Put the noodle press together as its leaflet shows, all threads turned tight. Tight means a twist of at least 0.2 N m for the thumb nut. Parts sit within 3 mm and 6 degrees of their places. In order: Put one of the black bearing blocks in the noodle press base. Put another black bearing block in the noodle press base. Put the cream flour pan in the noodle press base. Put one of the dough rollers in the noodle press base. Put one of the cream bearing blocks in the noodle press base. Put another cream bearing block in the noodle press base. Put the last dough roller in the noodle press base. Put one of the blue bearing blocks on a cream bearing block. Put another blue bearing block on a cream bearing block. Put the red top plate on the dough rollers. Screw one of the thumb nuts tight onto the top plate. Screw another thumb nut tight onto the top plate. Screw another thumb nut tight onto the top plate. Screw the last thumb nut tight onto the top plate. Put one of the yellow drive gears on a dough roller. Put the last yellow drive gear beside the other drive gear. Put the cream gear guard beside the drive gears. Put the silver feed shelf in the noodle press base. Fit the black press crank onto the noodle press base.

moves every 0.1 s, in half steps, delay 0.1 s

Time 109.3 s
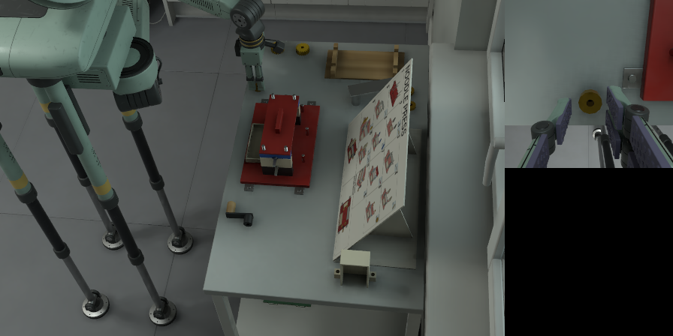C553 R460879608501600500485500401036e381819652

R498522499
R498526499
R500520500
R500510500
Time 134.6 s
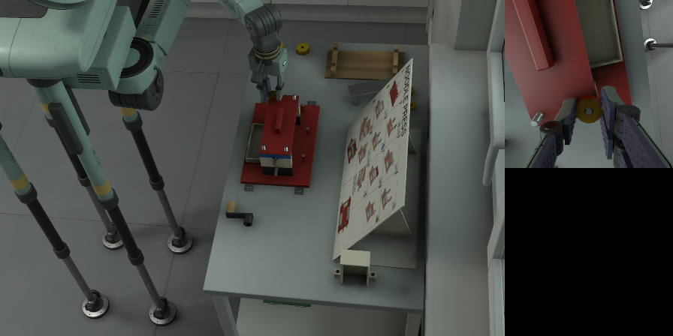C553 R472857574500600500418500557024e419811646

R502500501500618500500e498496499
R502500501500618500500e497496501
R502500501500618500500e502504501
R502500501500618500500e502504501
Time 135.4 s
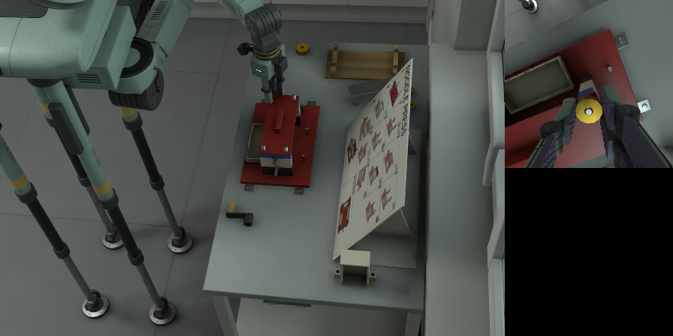C553 R472858575500600500559500581024e421815646

hold
hold
R503500499500500500510
R503500499500500500509
hold
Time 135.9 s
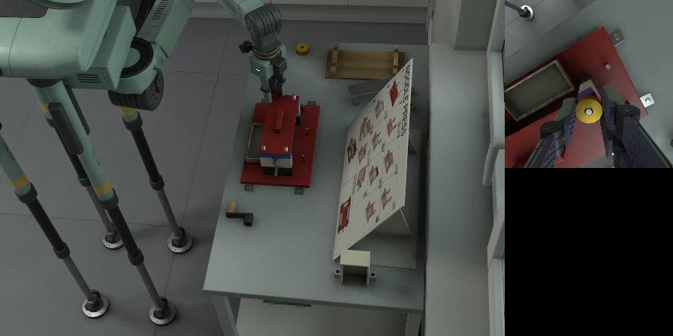C553 R472858575500600500563500578024e421817646

R500500500
hold
hold
R500500500500476500500
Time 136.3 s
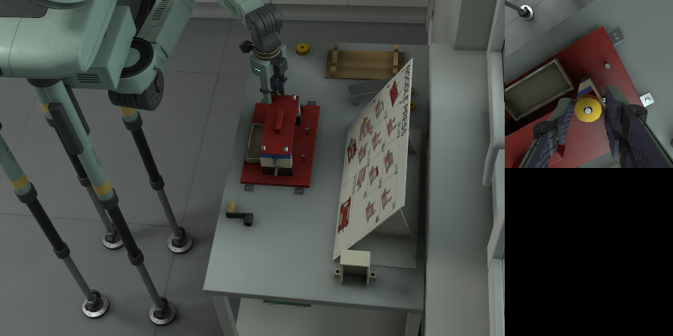C553 R472858575500600500563500578033e421816646

R500500500500432500500
R498500499500402500500
R498500499500394500500
R500500500500390500500e479448493
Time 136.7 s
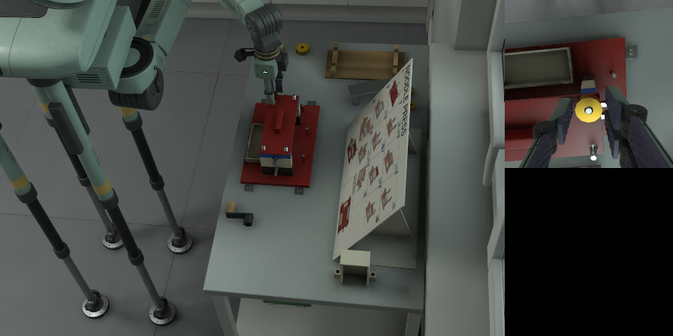C553 R472858574500600500515500599033e419812646

R500500500500390500500
R500498500500394500500
R500498500501392498500e487472495
R500500500500392500500e494490499
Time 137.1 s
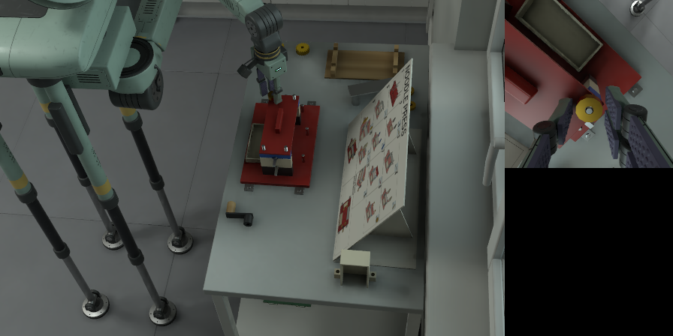C553 R472857574500600501431499572033e415800644

R501500498498390499500e501508503
R502500501500392500500e498496499
R502500501500392500500e500498500
R500500500500390500500e500502500
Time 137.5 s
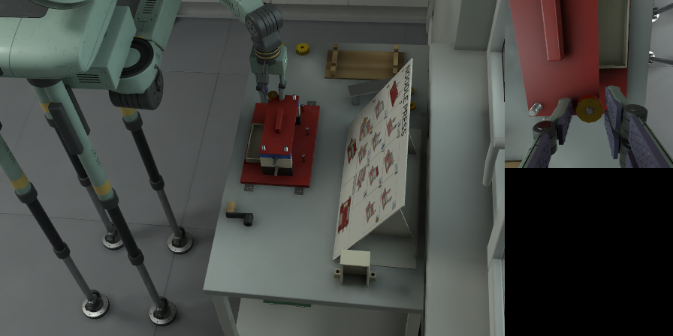C553 R473857574500600500400500498033e415799644

R500500500500392500500e503504499
R500500500500392500500e498498499
R500500500501392498500e498496499
R500500500500394500500e502506501
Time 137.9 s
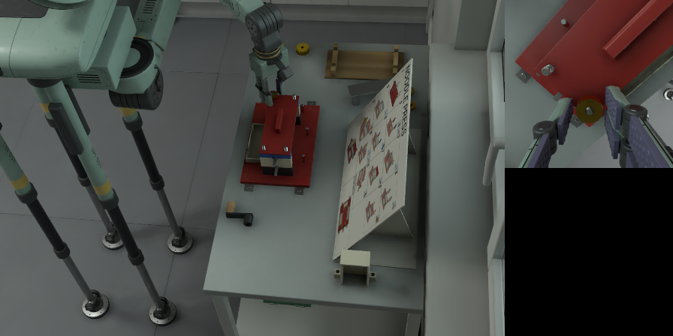C553 R473858574500600500426500433033e415799644

R502500501500392500500e498496499
R502500501500416500482
R500500500500458500500
hold
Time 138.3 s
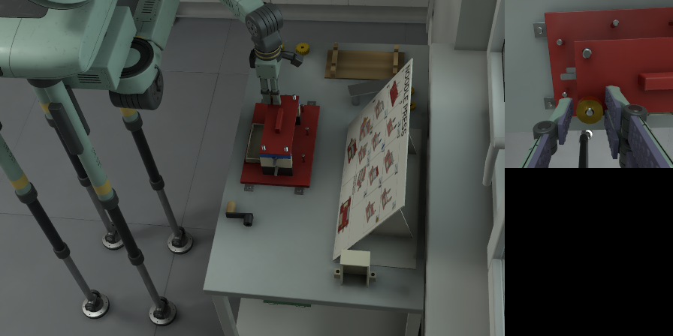C553 R473858574500600500484500401031e414798643

hold
hold
hold
R500500500
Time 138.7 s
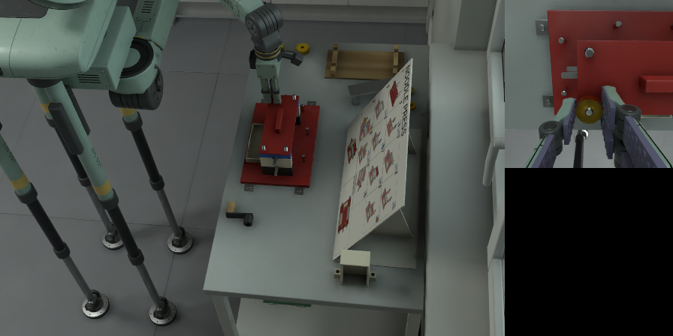C553 R473858574500600500485500401025e414797643

hold
R500500500500526500500
R500500500500572500500
R501500498500604500500
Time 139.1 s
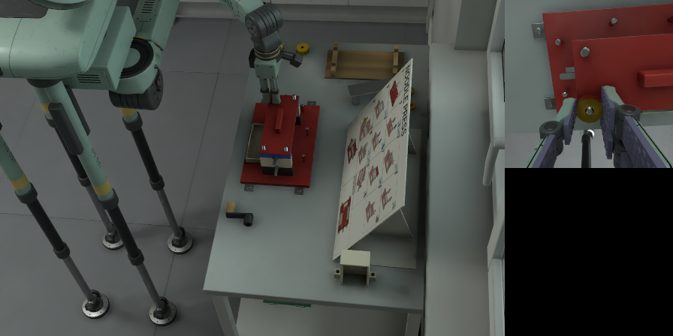C553 R472858575500600500462500408024e415801644

R501500498500614500500
R501500498500616500500
R500500500500616500500e511528504
R500500500500612500500e505516503
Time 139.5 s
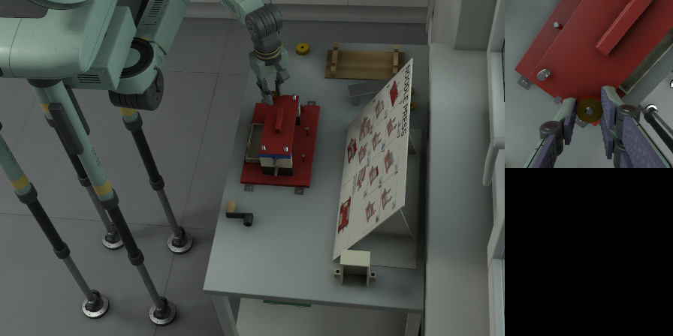C553 R472858574500600500408500460024e419809645

R500500500500614500500e503504499
R500500500500614500500e499504502
R500500500500614500500e497498501
R500500500500614500500e503504499
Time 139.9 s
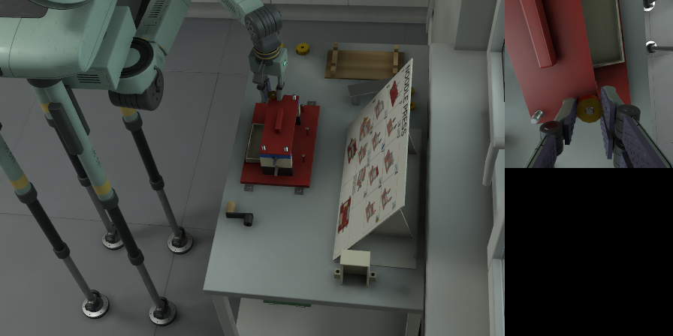C553 R472858574500600500410500543024e419811646

R499498502500614500500e496494500
R499498502500616500500e500504500
R499498502500616500500e501500498
R501500503502618501500e504504500
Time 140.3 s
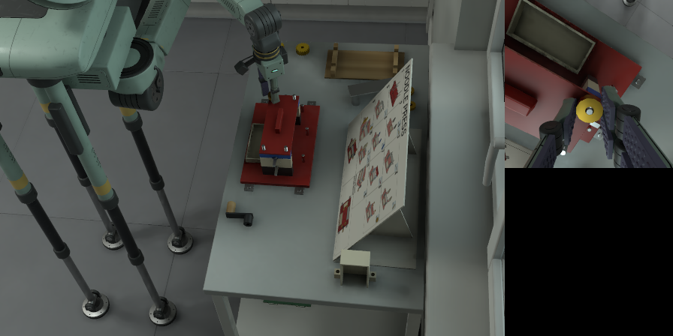C553 R472858574500600500474500597024e419811646

R502500501500616500500
R502500501500594500500
R502500501500546500500
hold
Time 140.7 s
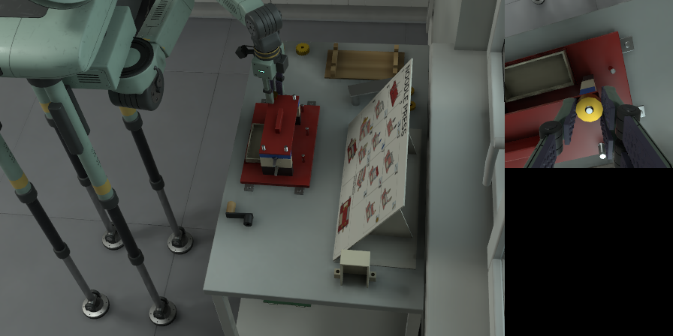C553 R472858574500600500545500589024e421816646

hold
R501500503501500498512
hold
hold
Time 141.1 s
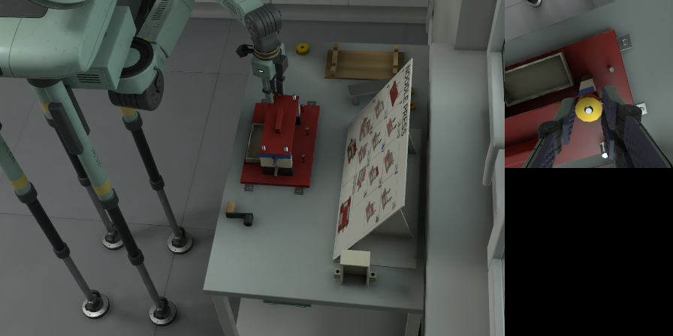C553 R472858575501600500545500589033e421817646

hold
R500496500
R504478500499496502500e494464494
R512462502500486500500e488434489
